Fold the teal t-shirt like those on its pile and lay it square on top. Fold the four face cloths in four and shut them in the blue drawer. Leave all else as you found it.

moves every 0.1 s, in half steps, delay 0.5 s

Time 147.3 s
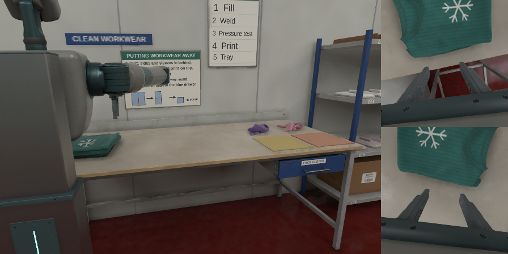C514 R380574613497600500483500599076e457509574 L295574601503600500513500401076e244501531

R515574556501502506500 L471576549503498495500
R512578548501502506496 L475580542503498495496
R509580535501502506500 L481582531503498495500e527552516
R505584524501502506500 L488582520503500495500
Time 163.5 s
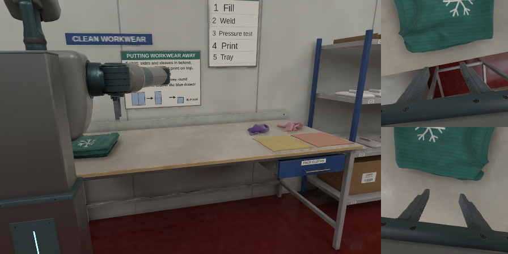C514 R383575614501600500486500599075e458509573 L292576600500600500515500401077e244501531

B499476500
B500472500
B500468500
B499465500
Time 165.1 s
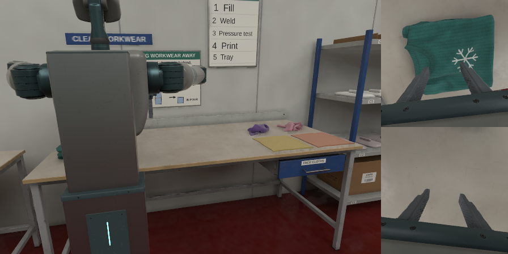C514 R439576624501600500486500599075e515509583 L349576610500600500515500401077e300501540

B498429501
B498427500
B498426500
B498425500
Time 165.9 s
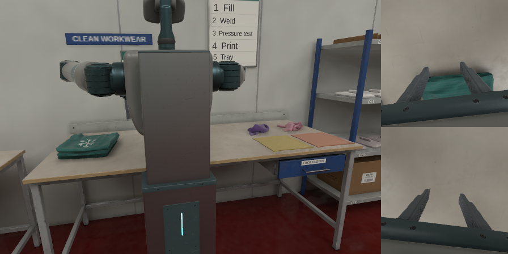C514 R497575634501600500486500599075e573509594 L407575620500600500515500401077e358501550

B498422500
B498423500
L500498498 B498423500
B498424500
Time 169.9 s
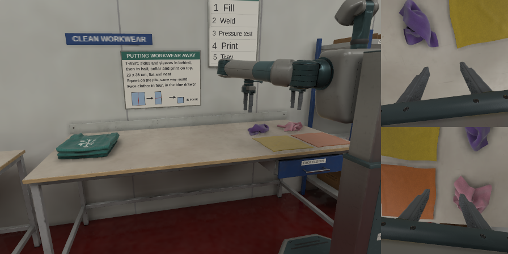C514 R689576667501600500485500599075e764509627 L598576653500600500515500401077e550501583

R460526393 L548526402500498500496e478510481
R456534384498498500496 L552534395500498500496e481512484
R456544384498496502500 L552542395500498500496e485516486
R458550391498496502496 L551550398498498500496
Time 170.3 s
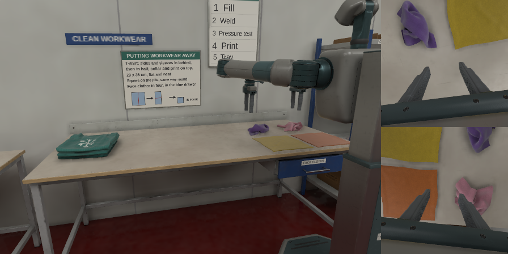C514 R687576662501600501485499599072e764510627 L601576649500600500515500401071e548501582

R462554400 L547556408498498498496
R467558409498498500496 L543558415498498498496
R470562420500498500500e467540503 L537564426498498500496
R475568429500496500496e469542501 L532566435498498500496
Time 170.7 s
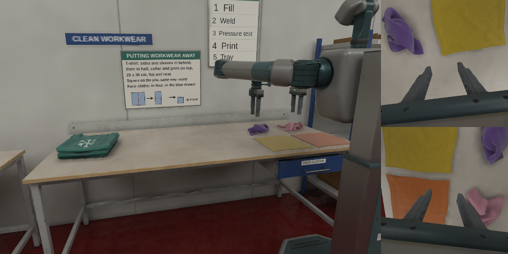C514 R679582644501600501484499599063e762514627 L608582632499600501517501401063e544503578

R478570440 L528570445500498500496
R482574449498496502496 L524572454500496500496
R486574462 L518576465500496500496
R492578472500498502496 L514576474500498500496
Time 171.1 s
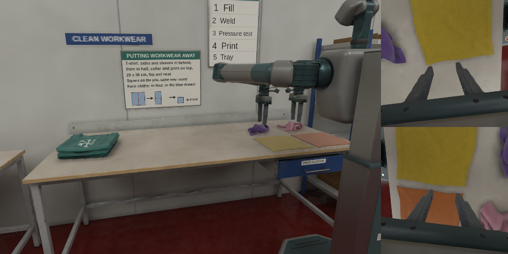C514 R673592629501600501482500598055e757520628 L616592618500600500518500402055e542508577

R496574483500498500500 L508574483500498500497e511544505
R498570489 L504570491
R501558496 L501558496
R500546498 L500546498
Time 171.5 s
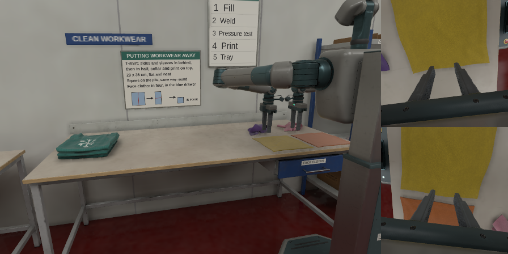C514 R669604620500600500480500598047e753528628 L619604609500600500520500402047e544517578

R502526498 L500526498
R500512498
hold
hold
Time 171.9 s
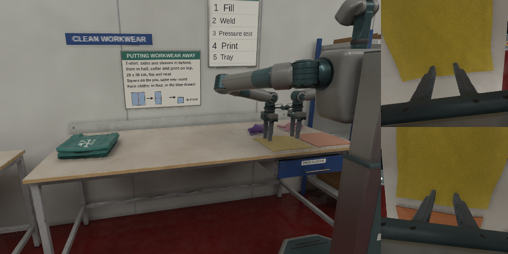C514 R669617618501600500480500598043e752536626 L620617607499600500521500402044e545524579

hold
hold
R502500498 L500502500
R502502498 L500504500
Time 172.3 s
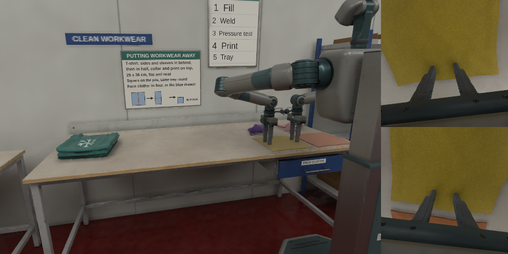C514 R669620618501600500480500598043e751539626 L620620607500600500521500402044e546526579

R502504498 L502506498
R500506498 L502506498
R500506498 L502506498
R500506498
hold
R500504498500500502496 L500502498500500498496
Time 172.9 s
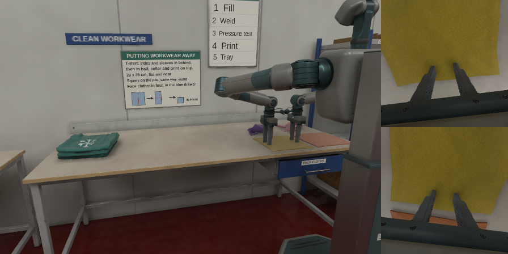C514 R669621618500600500480500598043e752539626 L620621608500600500521500402044e546527578

L500504498
R502504498500500500497 L500504498500500500497
hold
R502502498500500500496 L500502498500500500496
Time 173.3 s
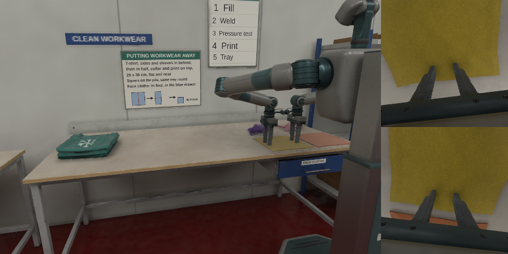C514 R669621618500600500480500598043e751539625 L620621608499600500521500402044e546527579

hold
R500504498500500500497 L500504498500500500497
hold
R500504498500500500496 L500504498500500500496
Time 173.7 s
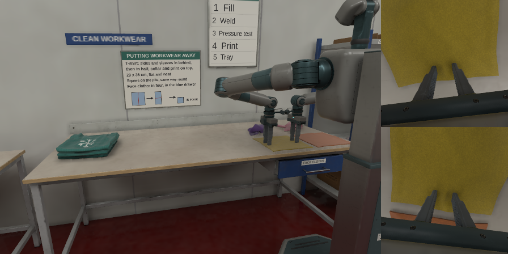C514 R669621618500600500480500598037e752539625 L620621608500600500521500402038e546527578

hold
L500502498500500500497
hold
R502502498500500500496 L500504498500500500496
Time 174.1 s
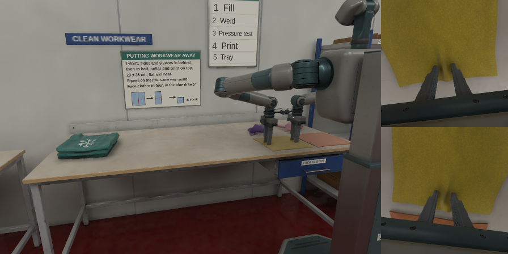C514 R669621618500600500480500598031e752539625 L620621608500600500521500402032e546527578

hold
R502504498500500500497
hold
R502504498500500500496 L498502498500500500496
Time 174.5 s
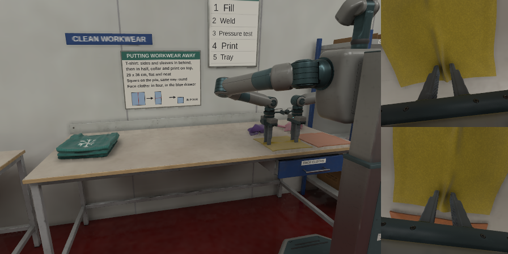C514 R668621618500600500480500598028e752539625 L621621608500600500521500402026e545527578

hold
R502504498500500498497 L498504498500500502496
hold
R500504498500500498496 L500504498500500502496
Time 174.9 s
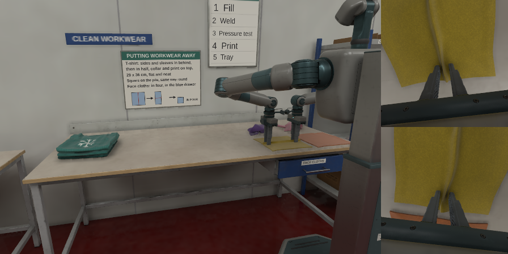C514 R669621618500600500479500598022e752539625 L621621608500600501521500402023e545527578

R500504498500500500500
R500504498500500500497 L500504498500500500497
hold
R502504498500500500497 L500504498500500500497
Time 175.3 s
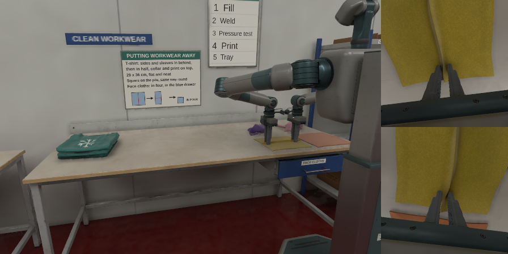C514 R669621618500600500479500598016e752539625 L621621608500600501521500402016e546527578

hold
R502504498500500500497 L500504498498500500497
hold
hold
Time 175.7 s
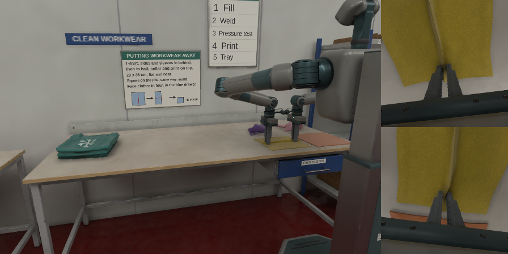C514 R668621618500600500479500598011e752539625 L621621608500600500521501402011e546527578

L498504498500500500500
hold
R502502498500500500506
R502504498
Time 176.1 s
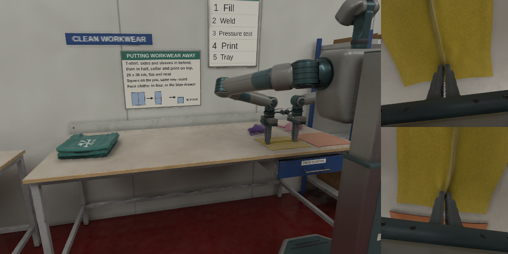C514 R668621618500600500479500598005e752539625 L621621608500600500521500402005e546527578

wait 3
R502494498 L500492498
R502480498 L501480496
R503462497 L501462494
R502444492 L502444492
R503430486 L503430486
R504422482 L502422482
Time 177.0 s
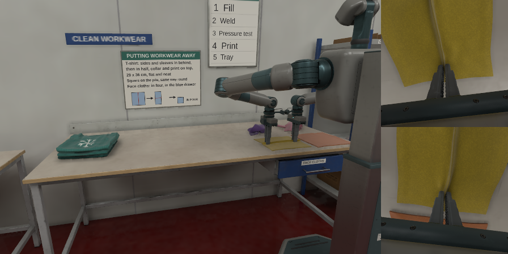C514 R669621618500600500479500598005e752539625 L620621608500600500521500402005e545527578

R507420479496500499500 L505422479496500501500
R507424475491500496500 L506422475490502500500
R510424465483500494500 L510424465482502498500e497450503
R512424454477500493500 L512422454477500495500
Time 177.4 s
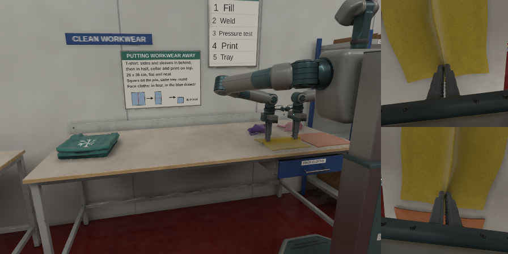C514 R669613617500600500479500598005e753535626 L621613607500600500521500402005e544522578

R515426442473500494500 L513428441473500494500
R516436434471500494500 L514436434471500494500
R514454434469500493500 L514454434469500493500
R514472436467500493500 L516472436467500493500
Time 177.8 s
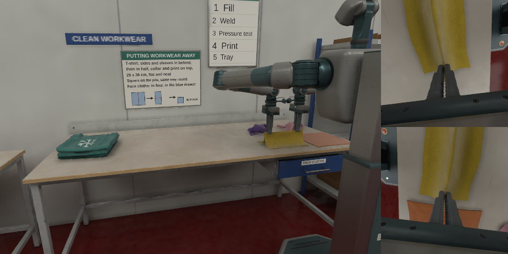C514 R670600613501600496480504598005e753528628 L621600603500600496520496402005e543515578

R514488444467500493500e498512498 L512486443467500493500
R513494452469500493500 L513494452469500493500
R510498461475500494500 L510498461475500494500
R507498469482500496500 L506500471482500496500
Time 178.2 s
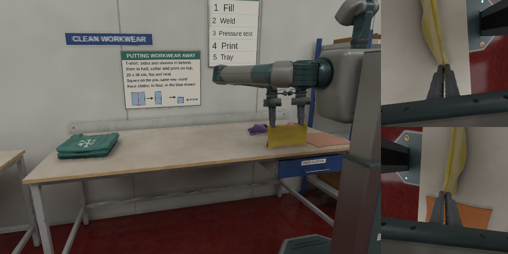C514 R672589603504598480480520596005e753524629 L623589593504598480520480404005e542509577

R504498480488500497500 L504498482490500498500
hold
hold
hold
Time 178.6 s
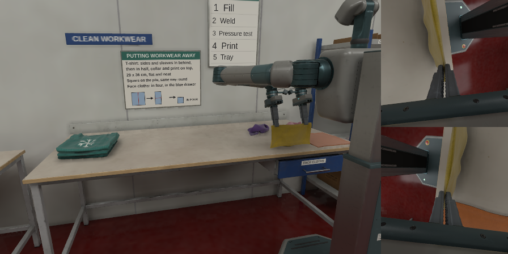C514 R674588595508593463481538591005e753526628 L625588584508593463519462409005e543512578

hold
hold
L501500496
hold
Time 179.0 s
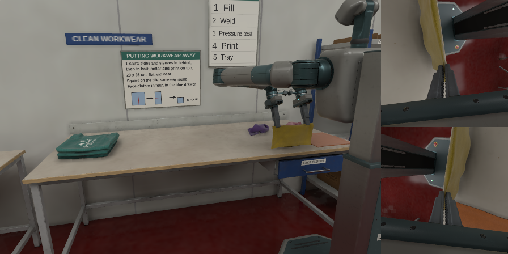C514 R674588592509590458482543588005e753528628 L626588582509591459518458411005e543513578

L500502498
hold
hold
L502498498
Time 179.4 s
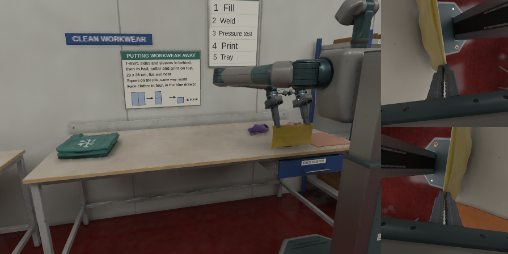C514 R674588592509590458482543589005e753528628 L626588582509591459518458411005e543513578

hold
hold
hold
hold
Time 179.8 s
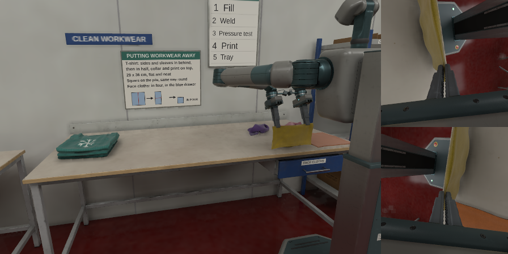C514 R674588592509590458482543589005e753528628 L626588582509591459518458411005e543513578

hold
hold
hold
hold
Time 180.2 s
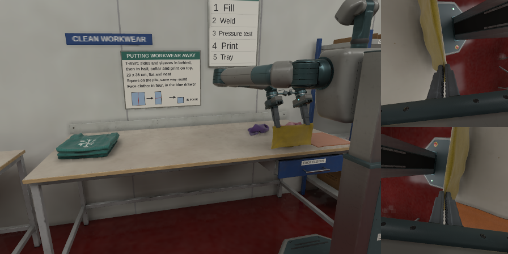C514 R674588592509590458482543589005e753528628 L626588582509591459518458411005e543513578

hold
hold
hold
R502504502 L500502502498500500500
R500510508496500499500 L499508506494500499500
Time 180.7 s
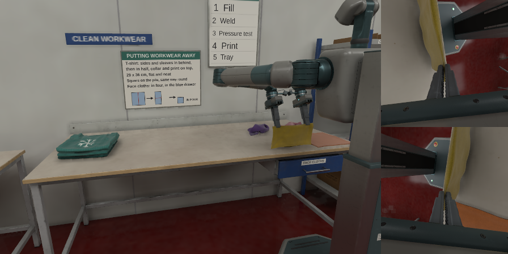C514 R674588592509590458482543589005e753528628 L626588582509591459518458411005e543513578

R499518516495500497500 L497516514492500498500
R495524521491500496500 L497522522490500498500
R494530529490500498500 L496528530488500499500
R493536533488500497500 L495532534486500499500
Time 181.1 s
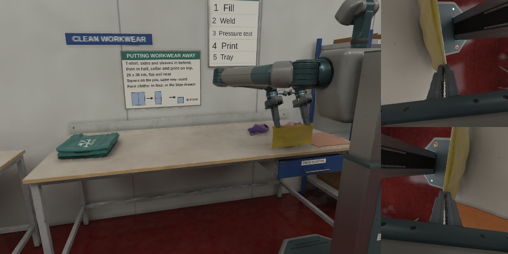C514 R674588592509590458481543589005e753528628 L626588582509591459518458411005e543513578

R494538536486500497500 L492536535486500497500
R494538538486500497500 L492536537486500497500
R492536537486500497500 L492536537486500497500
R492536537486500497500 L491536539486500497500
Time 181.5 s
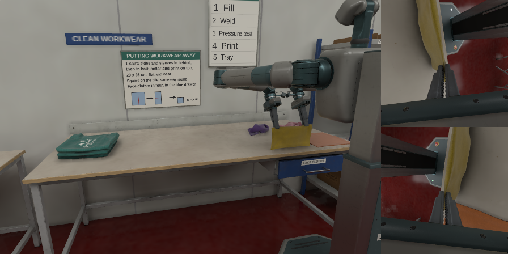C514 R673592596510588454482547586005e751530628 L625592586510588454518453414005e545516579

R491536539486500497500 L491536539486500497500e534526524
R491534539488500497500 L491536541488500497500
R491534541488500497500 L491534541488500497500
R493532543490500498500 L491532541488500497500
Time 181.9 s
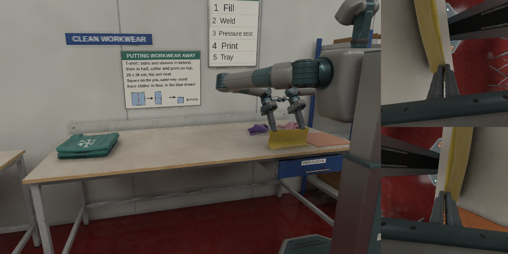C514 R672598603511584446483555582005e748535627 L624598593511583446517445418005e548522582

R493532543488500497500 L491530541488500497500
R491530543491500496500 L491530543490500498500
R491530543491500496500 L493530543490500498500
R490530545491500496500 L490530545490500498500
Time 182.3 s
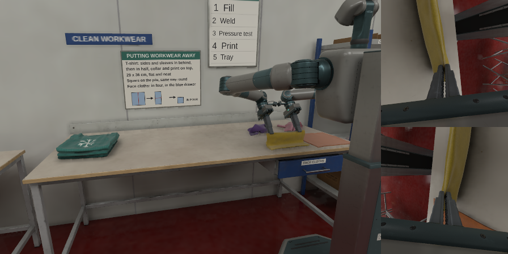C514 R670605610513579440484562577005e743540626 L622604600512578439516438423005e554526585

R490528545490500498500 L490528545490502500500
R491528543490500498500 L490528545490502500500
R493524541492500498500 L491524541492500498500
R494522538494500499500 L492522535492500498500
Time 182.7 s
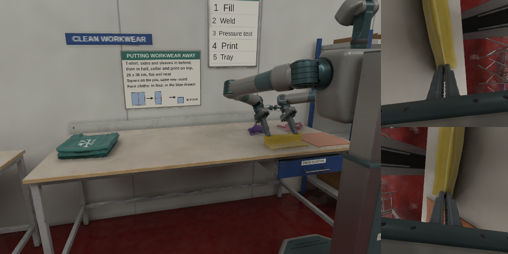C514 R669610618514574434485567572005e735543626 L621610607514574434515432428005e561532589

R496516530496500499500 L494514529
R496510520496498499500 L497510522496502501500
R500504510
L500502502
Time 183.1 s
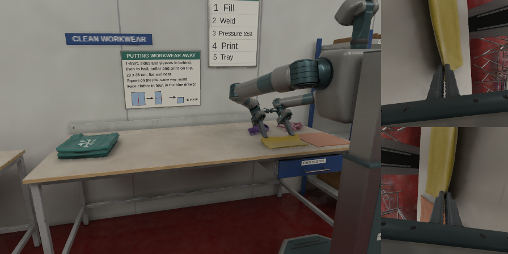C514 R667615626515569429486572568005e724546624 L619615615515569429514427433005e571537593

hold
hold
hold
R500498498
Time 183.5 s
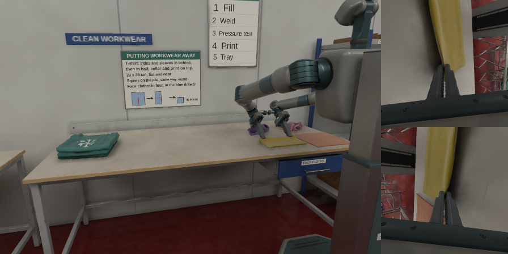C514 R666618630515567427486574565005e715546623 L618617620515567427514425435005e579540596

R501498496500500500510 L500496498500498500510
R501494494502502500506 L501494496502498498506
R502490490504502501512e513490507 L502492492504498499517
R503486488506502501500 L502488490506500499500
R503486488506500501500 L505488489506500501500e484484497
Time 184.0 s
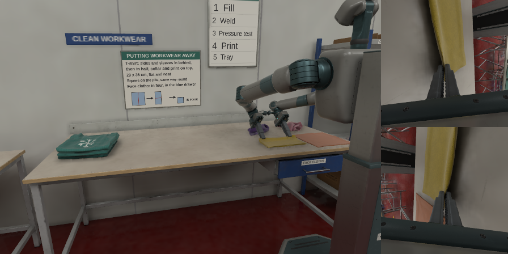C514 R666618630515567427486574566005e715546623 L618617620514567427514425435005e579540596

R504490491 L502490492
hold
hold
R501498496
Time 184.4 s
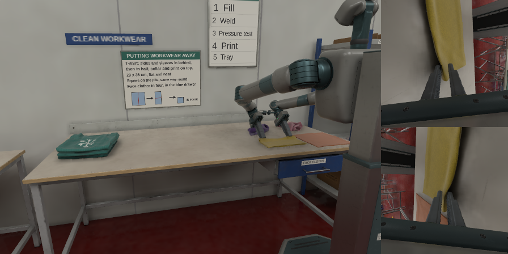C514 R666617630515568429487573567022e718545624 L618617620515568428514427433022e576539595

hold
hold
hold
hold
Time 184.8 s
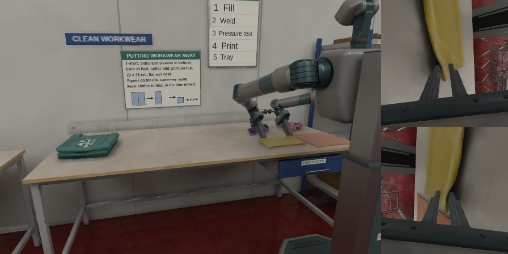C514 R666616629515569430486572568022e720544624 L618616619515569429514428432022e574537595

R501498506502500500500 L499498506504500501500
R499498516506500501503 L497498514506500501504
R494496527510500502500 L494498527510500502500
R492496535512500503504 L494496536512500503504
R493494540516500503500 L493496540516500503500
R493492540520500504503 L494492538521500505504
R495486534525500506500 L493486531527500506500
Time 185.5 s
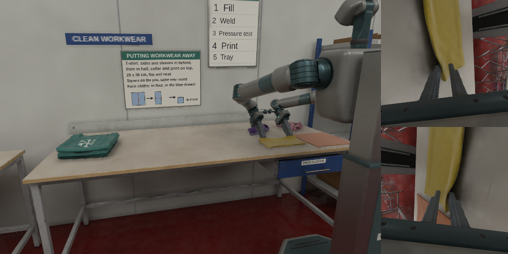C514 R666616629515570430486572568023e720544624 L618616620515570430514428432022e574536595

R496478528531500507504 L492476527531500507503
R495464521535500508500 L495466521533500507500e452448485
R496454518535500510500 L496456518533500507503
R497450512531500509500e556452514 L497450514533500507500
